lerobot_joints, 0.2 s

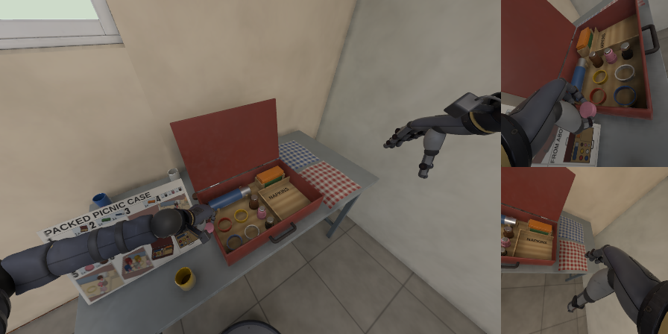R joints 39 71 2 116 75 -102 24, 449 -414 469, 0 0 -100, 100 0 0, 96, tips 15 -12 123, 21 106 124, 4 106 125, -13 107 122, -28 104 102. L joints 48 53 -77 121 30 -56 48, 463 138 146, 3 -1 -100, -88 47 -3, 18, tips 15 -24 124, 15 -68 125, 7 -45 62, -10 -42 56, -22 -42 51. Torso joints 815. Base. Head -3 42. Camera 134 -4 734, 75 -4 -67, -5 -100 0
{"right_j1.pos": 38.7, "right_j2.pos": 71.2, "right_j3.pos": 2.4, "right_j4.pos": 116.3, "right_j5.pos": 74.7, "right_j6.pos": -101.7, "right_j7.pos": 24.5, "right_grip.pos": 100, "right_thumb_x.pos": 14.9, "right_thumb_y.pos": -12.1, "right_thumb_z.pos": 123.1, "right_index_x.pos": 21.1, "right_index_y.pos": 105.7, "right_index_z.pos": 124.2, "right_middle_x.pos": 3.9, "right_middle_y.pos": 106.3, "right_middle_z.pos": 125.3, "right_ring_x.pos": -12.5, "right_ring_y.pos": 106.7, "right_ring_z.pos": 121.6, "right_little_x.pos": -28.2, "right_little_y.pos": 104.4, "right_little_z.pos": 102.2, "left_j1.pos": 48.1, "left_j2.pos": 53.1, "left_j3.pos": -76.6, "left_j4.pos": 121.0, "left_j5.pos": 30.0, "left_j6.pos": -56.1, "left_j7.pos": 48.2, "left_grip.pos": 19, "left_thumb_x.pos": 15.1, "left_thumb_y.pos": -23.5, "left_thumb_z.pos": 124.2, "left_index_x.pos": 15.0, "left_index_y.pos": -68.2, "left_index_z.pos": 124.8, "left_middle_x.pos": 6.7, "left_middle_y.pos": -45.0, "left_middle_z.pos": 62.3, "left_ring_x.pos": -10.4, "left_ring_y.pos": -42.5, "left_ring_z.pos": 55.7, "left_little_x.pos": -21.9, "left_little_y.pos": -41.7, "left_little_z.pos": 51.1, "t1.pos": 815.5, "forward.pos": 0.0, "left.pos": 0.0, "turn_left.pos": 0.0, "pan.pos": -2.8, "tilt.pos": 41.7}

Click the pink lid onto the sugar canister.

{"right_j1.pos": 38.7, "right_j2.pos": 71.2, "right_j3.pos": 2.4, "right_j4.pos": 116.2, "right_j5.pos": 74.7, "right_j6.pos": -101.7, "right_j7.pos": 24.5, "right_grip.pos": 100, "right_thumb_x.pos": 14.9, "right_thumb_y.pos": -12.0, "right_thumb_z.pos": 123.1, "right_index_x.pos": 21.1, "right_index_y.pos": 105.6, "right_index_z.pos": 124.3, "right_middle_x.pos": 3.9, "right_middle_y.pos": 106.3, "right_middle_z.pos": 125.3, "right_ring_x.pos": -12.6, "right_ring_y.pos": 106.7, "right_ring_z.pos": 121.6, "right_little_x.pos": -28.2, "right_little_y.pos": 104.3, "right_little_z.pos": 102.2, "left_j1.pos": 50.9, "left_j2.pos": 44.1, "left_j3.pos": -76.2, "left_j4.pos": 115.6, "left_j5.pos": 31.3, "left_j6.pos": -60.3, "left_j7.pos": 47.2, "left_grip.pos": 3, "left_thumb_x.pos": 17.1, "left_thumb_y.pos": -48.0, "left_thumb_z.pos": 117.2, "left_index_x.pos": 18.8, "left_index_y.pos": -44.3, "left_index_z.pos": 116.8, "left_middle_x.pos": 6.7, "left_middle_y.pos": -45.0, "left_middle_z.pos": 62.2, "left_ring_x.pos": -10.6, "left_ring_y.pos": -42.8, "left_ring_z.pos": 55.3, "left_little_x.pos": -21.5, "left_little_y.pos": -41.7, "left_little_z.pos": 51.1, "t1.pos": 815.5, "forward.pos": 0.1, "left.pos": 0.0, "turn_left.pos": 0.0, "pan.pos": -2.8, "tilt.pos": 41.7}
